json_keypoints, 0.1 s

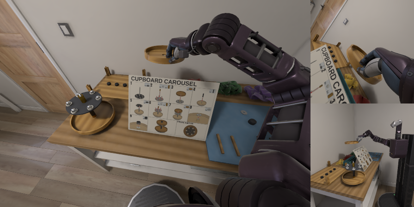R 520 -202 349, 42 10 -90, 88 20 43, 0, tips 14 36 103, 18 48 105, 4 45 105, -10 42 102, -22 43 91. Base. Head -16 46. Camera 129 -25 529, 67 -19 -72, -28 -96 0
{"arm": {"points": [468.7, -213.7, 457.0, 510.8, -204.1, 344.6, 528.4, -200.2, 353.2], "thumb": [14.4, 35.9, 103.2], "index": [18.2, 48.1, 105.2], "middle": [4.5, 45.0, 104.6], "ring": [-10.4, 42.0, 102.2], "little": [-22.1, 43.0, 91.2]}, "base": [0.0, 0.0, 0.000], "head": [-0.279, 0.800]}

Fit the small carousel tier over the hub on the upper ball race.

{"arm": {"points": [473.0, -161.1, 464.1, 514.4, -146.1, 352.0, 531.2, -140.0, 360.9], "thumb": [7.8, 61.2, 89.0], "index": [16.1, 27.6, 94.5], "middle": [3.6, 36.9, 99.7], "ring": [-9.6, 37.6, 100.0], "little": [-22.5, 42.4, 91.3]}, "base": [0.0, -0.1, 0.000], "head": [-0.282, 0.800]}
